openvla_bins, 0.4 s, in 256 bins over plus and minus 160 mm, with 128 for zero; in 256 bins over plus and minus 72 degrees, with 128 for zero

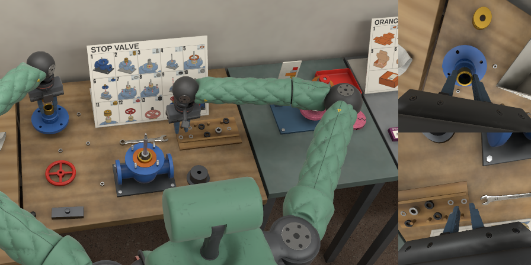R -63 -13 2034, -9 61 79, -95 18 -25, 23. L -518 -85 1980, -9 61 79, 92 -26 31, 34. Base. Camera 2437, 10 -61 -79

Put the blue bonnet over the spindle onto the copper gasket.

128 128 127 128 128 128 53 149 93 68 128 128 128 0 128 128 128
